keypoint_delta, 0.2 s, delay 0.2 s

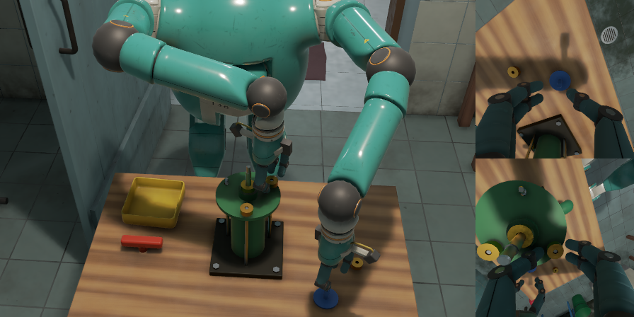R 64 845 867, 7 99 15, 45 -16 88, 33, tips 0 -25 145, 12 24 146, -12 24 146. L 186 965 713, 7 99 8, -56 11 -82, 35, tips 0 27 146, 12 -26 146, -12 -26 147. Base. Camera 1049, 0 67 74, 100 1 0

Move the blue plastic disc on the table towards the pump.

R501501500504498508494501492t500505500i500491500m500496500 L493517498505500507496501493t500495500i500504500m500505500 B500500500
